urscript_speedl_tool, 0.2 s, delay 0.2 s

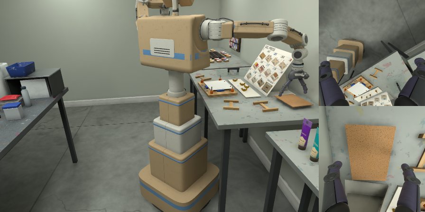R 767 529 1297, 0 100 0, -99 0 -15, 126, tips 0 -81 142, 0 81 143. L 39 281 2046, 0 100 0, 54 0 84, 126, tips 0 101 127, 0 -103 129. Base. Camera 1412, -2 40 92, 100 6 0

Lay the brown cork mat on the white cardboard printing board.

speedl(in_tool([0.003, -0.012, 0.095, -0.01, 0.00, 0.00]), a=5) # right
rq_move(0) # right
set_thumb([0.000, 0.000, 0.000]) # right
set_index([0.000, 0.000, 0.000]) # right
speedl(in_tool([-0.002, 0.002, 0.000, 0.00, 0.00, 0.00]), a=5) # left
rq_move(0) # left
set_thumb([0.000, 0.000, 0.000]) # left
set_index([0.000, 0.000, 0.000]) # left
set_base([0.000, 0.000, 0.00])
